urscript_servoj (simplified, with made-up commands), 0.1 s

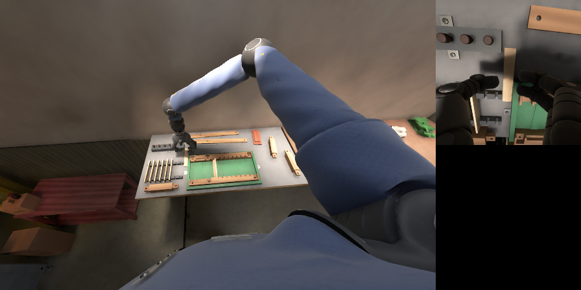R joints 92 10 -122 89 -58 2 -91, 759 36 51, 0 0 -100, -19 -98 0, 33, tips 0 -29 159, 15 27 160, -15 27 160. Torso joints 926. Base. Head -15 50. Camera 133 -23 836, 61 -16 -78, -26 -97 0
servoj([1.6129, 0.1830, -2.1346, 1.5533, -1.0167, 0.0429, -1.5804])
rq_move(200)
set_thumb([0.000, -0.029, 0.159])
set_index([0.015, 0.027, 0.160])
set_middle([-0.015, 0.027, 0.160])
set_torso([0.926])
set_base([0.000, 0.000, 0.0000])
set_head([-0.2637, 0.8811])

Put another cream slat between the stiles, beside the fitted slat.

servoj([1.6065, 0.1819, -2.1379, 1.5433, -1.0123, 0.0418, -1.5874])
set_thumb([0.000, -0.028, 0.158])
set_middle([-0.015, 0.028, 0.160])
set_base([0.000, 0.000, 0.0001])
